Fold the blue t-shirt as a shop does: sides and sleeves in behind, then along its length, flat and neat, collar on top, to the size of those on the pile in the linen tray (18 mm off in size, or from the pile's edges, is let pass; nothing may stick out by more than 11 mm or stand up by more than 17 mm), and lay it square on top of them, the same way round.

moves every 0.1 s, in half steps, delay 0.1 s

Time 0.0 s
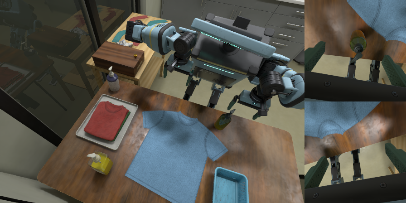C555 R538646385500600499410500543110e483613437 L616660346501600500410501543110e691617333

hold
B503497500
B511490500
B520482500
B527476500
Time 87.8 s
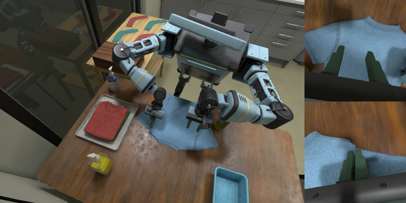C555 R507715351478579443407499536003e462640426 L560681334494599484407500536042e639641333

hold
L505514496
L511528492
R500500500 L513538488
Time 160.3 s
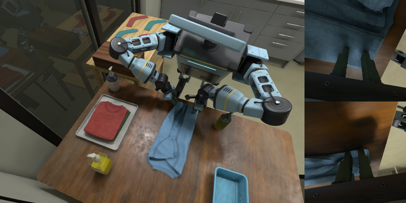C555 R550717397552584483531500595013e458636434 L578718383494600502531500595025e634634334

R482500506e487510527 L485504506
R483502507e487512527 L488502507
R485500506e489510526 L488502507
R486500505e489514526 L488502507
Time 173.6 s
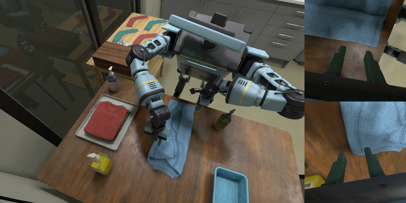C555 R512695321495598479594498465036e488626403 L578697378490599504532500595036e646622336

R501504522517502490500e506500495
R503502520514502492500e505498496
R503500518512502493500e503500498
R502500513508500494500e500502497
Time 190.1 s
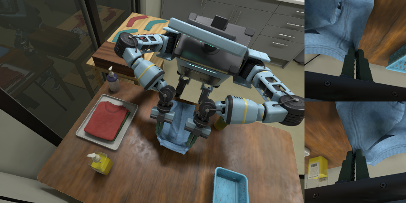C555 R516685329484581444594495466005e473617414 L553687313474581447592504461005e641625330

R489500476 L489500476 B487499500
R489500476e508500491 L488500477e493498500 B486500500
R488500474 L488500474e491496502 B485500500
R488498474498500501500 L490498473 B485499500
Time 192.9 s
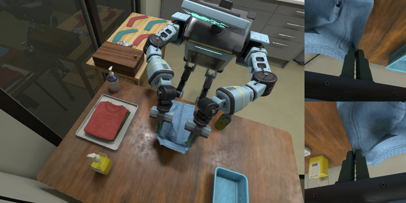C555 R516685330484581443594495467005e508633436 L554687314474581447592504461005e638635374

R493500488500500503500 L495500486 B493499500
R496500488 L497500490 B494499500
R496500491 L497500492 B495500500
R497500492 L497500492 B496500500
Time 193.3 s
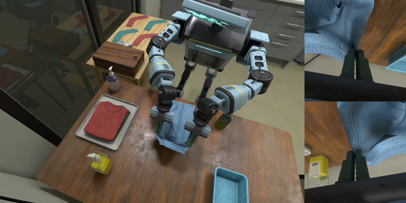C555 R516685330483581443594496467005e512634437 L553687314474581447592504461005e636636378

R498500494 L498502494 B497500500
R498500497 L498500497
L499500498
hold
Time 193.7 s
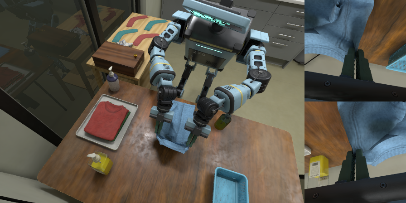C555 R515685330483581443594496466005e514635438 L553687314474581447592504461005e635637379

hold
hold
hold
R506486511496500501500 L504486512496500501500
R509472523492500503500 L509472526492500503500
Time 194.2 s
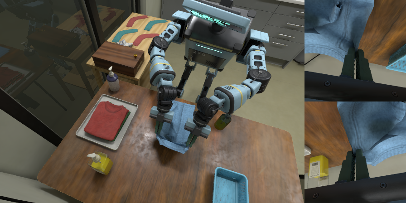C555 R515685330483581443594496466005e514635438 L553687314474581447592504461005e635637379

R512464533489498506500 L515464536489498506500
R516466538488498504500 L517466540488498504500
R518468544487500502500 L519468546486500505500
R520468550486500505500e465456541 L519468553485500506500
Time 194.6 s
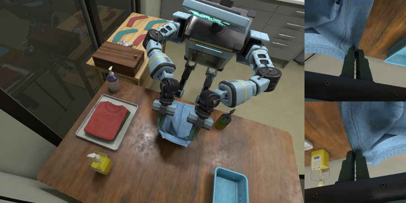C555 R518679336481575437594496467005e506627445 L556680321472575441592503461005e644631377

R523470558485498506500e466456545 L522472561485498506500
R525474564482498506500 L524476567483498508500
R527486570480498507500 L526486573482498506500e530474503
R529498573482498506500 L528496579482498506500
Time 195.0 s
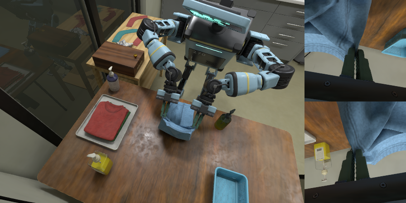C555 R523672349478565428595497469005e497619455 L561673334469565431592504461005e654624377

R532508576482498506500 L530508580482498506500
R532518576482498506500 L531520579482498506500
R528534571485498506500 L529534576484498505500
R524546567489500506500e484530505 L525546571488498504500
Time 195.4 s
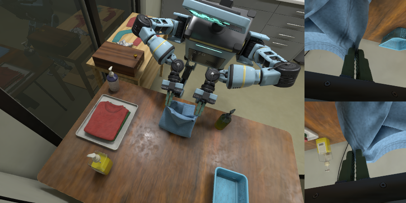C555 R529673365477553419595497470005e490619463 L568675351466553422592503462005e658623377

R524554562492500503500e490532497 L523556565491498502500
R523556555492498503500e491536494 L522558561494498502500
R520556550494498502500e494538492 L521558555494498502500
R519556548496500501500 L518556551
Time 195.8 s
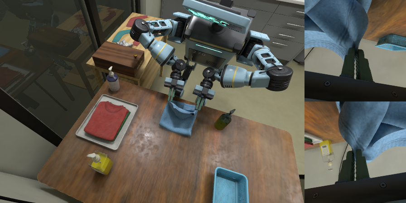C555 R534684379476546414596498472005e487626463 L573686366466546418593502463005e653629376

R518554544498500501500 L517554547497500500500
R515548541 L518550544
R515544536 L515544541500498500500
R513540535500498500500 L515542536
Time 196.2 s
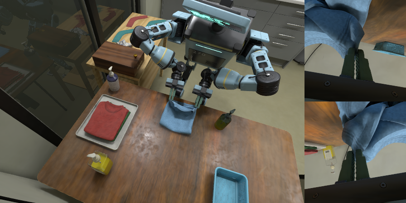C555 R538696389476544413596498472005e487635461 L577697377466543417593502463005e646638376

R511536529 L511538532
R508530524 L509532526e478524507
R506518515 L506518515
hold
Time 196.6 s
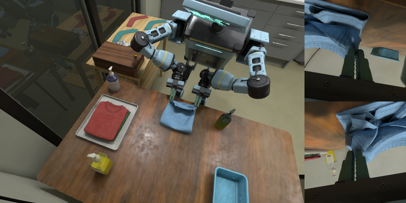C555 R540704396477544413596498473005e487642459 L580705384466544416593502464005e641645377

R500502500
hold
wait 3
L499500498
R498500497 L496500498 B499501500
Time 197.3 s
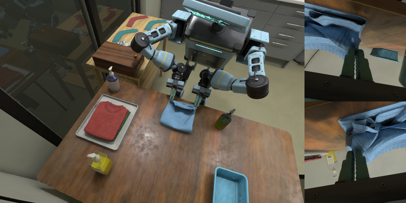C555 R541704396477544413596498473005e487643459 L580706384467544416593502464005e640645377

R494500495 L494500495 B497501500
R492498493 L492500493 B494502500
R488498491 L488498491 B492503500
R486500488e498490504 L486498488 B491504500
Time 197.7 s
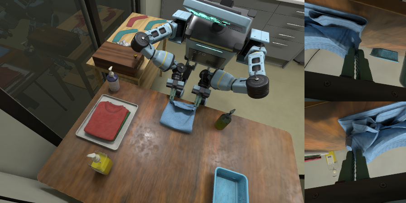C555 R541704396477544413596498473005e488642460 L580706384467544416593502464005e641645378

R485500486 L485500486 B490505500
R481500484 L481500484 B489505500
R478500484 L478500484 B488505500
R477500482 L478500484 B487506500
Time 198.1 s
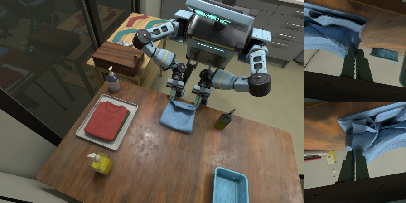C555 R541704396477544413596498473005e490641465 L580706384467544416593502464005e644645381

R479500481 L479500481 B486506500
R478500481 L479498478 B485506500
R477500482 L477500482 B485506500
R477500482 L477500482 B486506500
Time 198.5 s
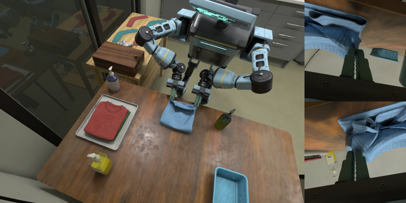C555 R541704396477544413596498473005e494640472 L580706384467544416593502464005e649644386

R479500481 L479500481 B487506500
R478500481 L480500483 B488506500
R481500484 L481500484 B488505500
R482500486 L482500486 B489504500
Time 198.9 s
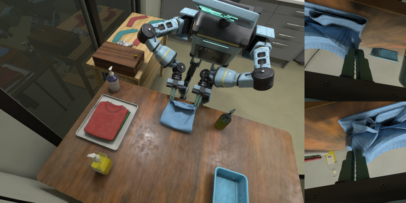C555 R541704396477544413596498473005e497639478 L580706384467544416593502464005e652644391

R484500489 L484500489e494494502 B491504500
R487500490 L488500491e492494503 B493503500
R491502492 L491500492 B494503500
R495500496 L494500495
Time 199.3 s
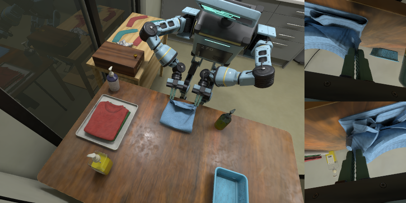C555 R541704397476544413596498473005e500639482 L580706385467544416593502464005e654643394

R499500498 B498501500
hold
hold
hold
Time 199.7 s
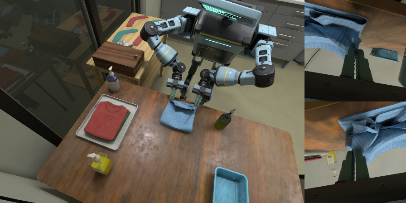C555 R541704397476544413596498473005e501639483 L580706385467544416593502464005e655643395

hold
Re505488494
Re514472485
Re520460480
Re523458478
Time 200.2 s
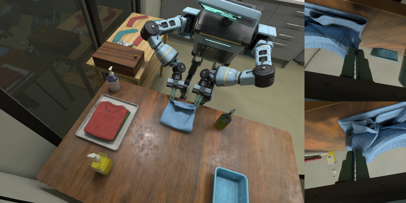C555 R541704397477544413596498473005e502636482 L580706385467544416593502464005e655643395

hold
hold
hold
hold
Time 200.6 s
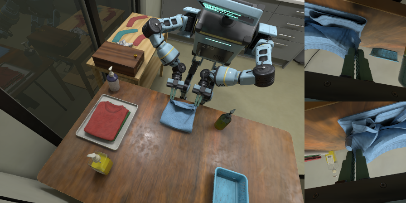C555 R541704397477544413596498473005e505631479 L581706385467544416593502464005e655643395

hold
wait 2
R500502500496500501500 L500500500494500502500
R500504500490500503500e491532504 L500502500490500503500e496504501
R500504500486500505500e484550512 L500506500486500505500
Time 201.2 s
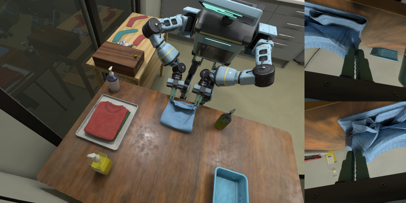C555 R541704397476542413596498473005e505631479 L580706385466542416593502464005e654643395

R498504501482500506500e486556511 L500506500483500508500
R498506501480500507500e488560511 L500508500480500507500
R501508502479500508500e488564514 L501506502479500505500
R499502498476500508500e494566515 L498502501478500507500
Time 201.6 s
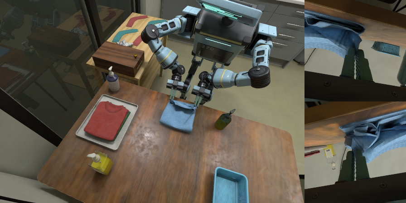C555 R541706397475531408596498473005e502643481 L581708385464530411593502463005e651647397

R498510501476500508500e495564514 L500510503478500507500
R500506500478500507500e498558514 L500506500479498508500
R501506502479498508500e499558516 L500506500479500508500e490534510
R501506502480500507500e502554516 L500506500480500507500e501544504
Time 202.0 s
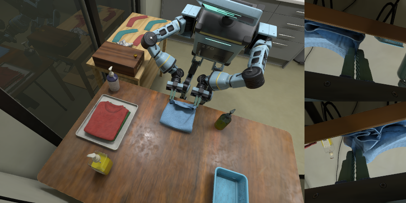C555 R541707397473513404596499473005e501657484 L580708385464513408593500463005e646652399

R500506500482500506500 L500506500482500506500e504542505
R500506500485500506500 L500504500484500505500e504536505
R500504500488500504500 L500504500488500504500
R500502500492500503500 L500502500494500502500
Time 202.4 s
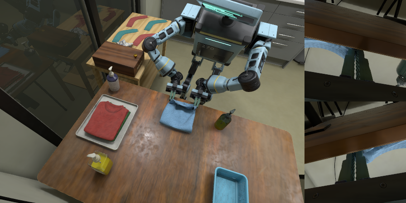C555 R541708397473498404596500473005e502666486 L580709385463498407593500463005e647661400

hold
hold
hold
hold
R497500502502500499511 L504500499502500499511e512510496
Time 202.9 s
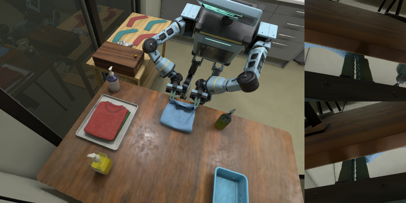C555 R541708397473494404596501473005e503667485 L580710385463495407593500463005e646662401

R495500504505500496521 L507500500504500499521e518512494
R495500506508500497500 L508500501506500498500e521510492
R496498508508500497507 L510500503508500497500e521508492
R498500511510500497500 L510500507510500497500e520506493
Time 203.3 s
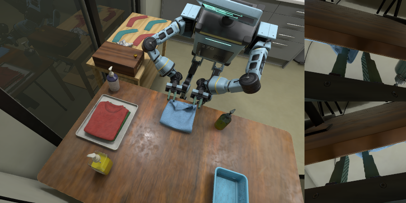C555 R540708398473499404596500473027e502666487 L582710386463499407593500463026e650663399

R501500512512500496500 L509498508510500497500e520504493
R501498514514500495500 L508500511514500495500e518502494
R500496517516502495503 L511500514516500495504e517496492
R503496520518502494500 L510496520518500494500
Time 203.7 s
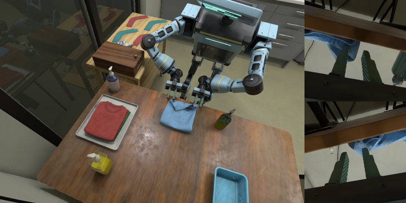C555 R540708401473509404596500473030e500662489 L584710388463509407593500463026e654664398

R506496525520502493500 L511496522520500493500
R506496528520502493500 L512494523521500495500
R507494527521500495500 L513494525522502493500
R507494527522500493500 L512494526521502492500
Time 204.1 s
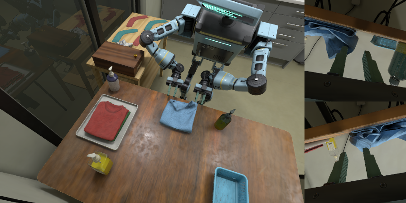C555 R541707407473525407596499472030e497658492 L587709393464525410593502463030e658662396

R507492527521500492500 L510494527520500493500
R507492527520500493500 L510492527518500494500
R506492525516500495500 L509492526518502494500
R508492521514500495500 L508492521515502496500
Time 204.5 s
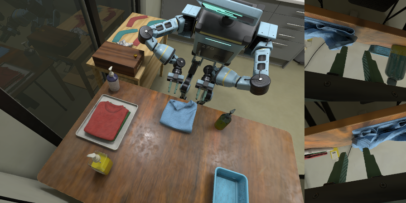C555 R543705413474540412596499472030e495652495 L589707399465540415593502463030e660661395

R506494518512500496500 L508494517510500497500
R503496510 L504496509506500498500
R502500503502500499500
hold
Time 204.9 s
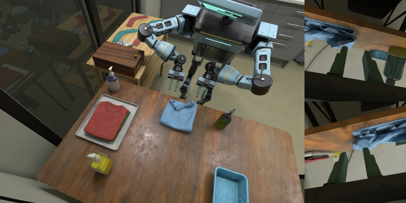C555 R544704416475547415596499472030e494649497 L590706402465547419593503462030e662660394

R499500498
R499498498502500499500 L499500498502500499500
R498494494506500498500 L496496495506500498500
R498490487510500497500 L496492491510500497503
R497486482514500495500 L494488489515500496500
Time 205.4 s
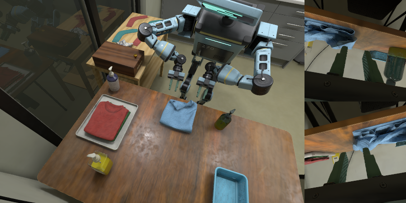C555 R544704415476549416596498471030e494648497 L590706401466548420593503462030e662660394

R498484481518500494503 L495488486519502496500
R497484480520498493500 L492488483521502495500
R497484475521498492500e507456490 L491488482521502495504
R496486471524500492500e512454483 L491488482522502493500e520478493
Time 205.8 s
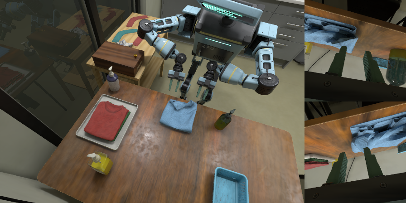C555 R543701411479560423596498472033e495641495 L589703398467560427593505462033e667657392

R497486470524500492500e515458479 L490488480524502492500e518478494
R496488468526500491500 L491490477527502493500e515482496
R497492465527500490500 L489494478527502493503
R496496461527500490500 L489496476528500491500
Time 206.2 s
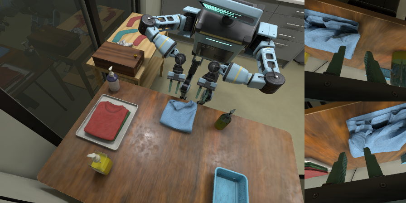C555 R542698405483574435596497471033e498632491 L586701394470574440592507462037e670652391

R495498459527500490500 L489498476528500491500
R496502458528500491500 L488502477528500491500
R498504454528500491500 L485502476528500491500
R500506453527500490500 L486504478528500491500
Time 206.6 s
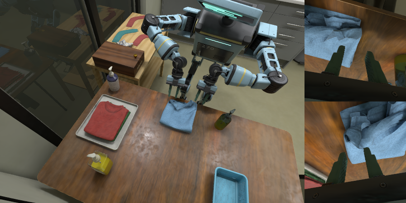C555 R541697395489587452596496471033e504628482 L584700389476587458593509464040e671651391

R498508454527500490500 L486504478527500493500
R499508456526500491500 L486506478525500494500
R499508458524500492500 L486506478524502492500
R497510462522500493500 L489508478524502492500
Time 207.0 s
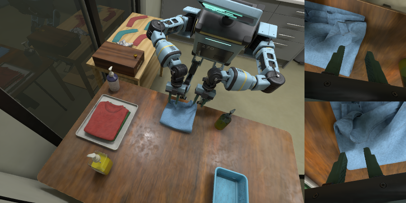C555 R542699385496596472595495470033e512631470 L581701384481595477594510466040e668651392

R498514467522500493500 L489510478522500493500
R499522471521500495500 L490520480518500494500
R499532476516500495500 L490528483515500494500
R497536480515500496500 L491532484515500494500
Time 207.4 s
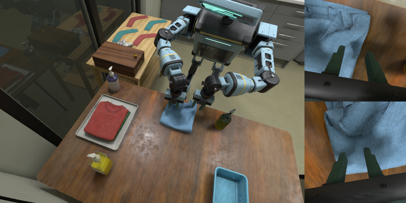C555 R542702378502599489595495469033e525637459 L578704379487599494594511467040e662653393

R495534484512502496500 L490528487512500496500
R498522491506502498500 L494518492506500498500
hold
L500500500
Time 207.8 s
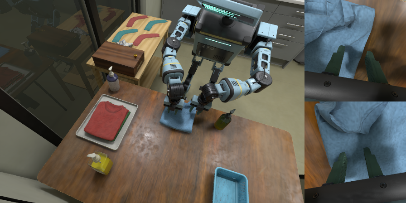C555 R542709375505600498595494468033e535645453 L576710376490599503594511468040e656656395

L502500499500498500500
R499500498
L500500500500500500500
hold
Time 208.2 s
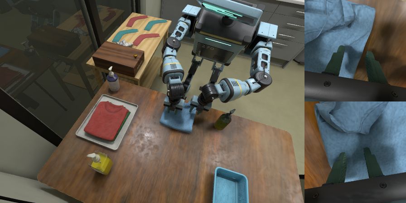C555 R542709375505600498595495468033e535645453 L577710376490599503594510469040e656656395

R502502506 L501502504
R505506514e480490510 L502504509
R506508518e476490511 L504504512
R507506520e475490513 L505504514
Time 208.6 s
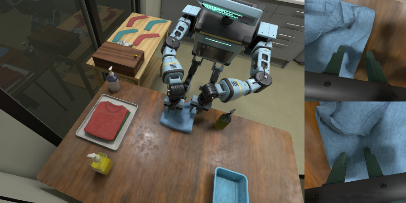C555 R542709376505600498595495468033e533644454 L577711377490599503594510469040e656656395

R508506524e472490513 L505506516
R507504527 L506504518e509498496
R510504530 L507504520
R511500529 L507500520
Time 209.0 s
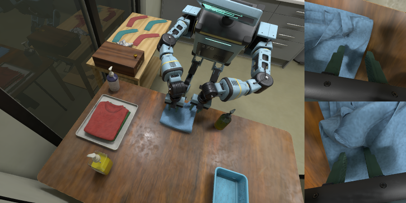C555 R544711381505600498595495468033e527642457 L578712381490599503594510469040e659657395

R511502532 L508502521
R509500533 L509502523
R511500534 L508502524
R512502536 L506500525
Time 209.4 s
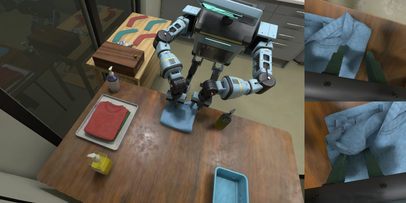C555 R546711388504600498595495468033e521640462 L580712385490599503594510469040e661657394

R512502536502500499500 L509500526
R512502536e482484519 L509502526
R512502536 L508502524
R509502536 L508500524
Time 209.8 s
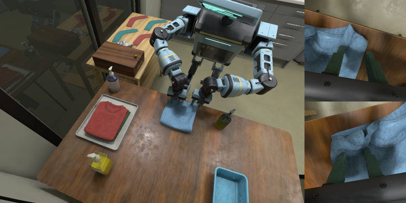C555 R549711396505600498595495468033e516637466 L581712391490599503594511469040e664658393

R509504536 L508502524
R509502533 L508502524
R511502532 L508500524
R510500530 L508500521
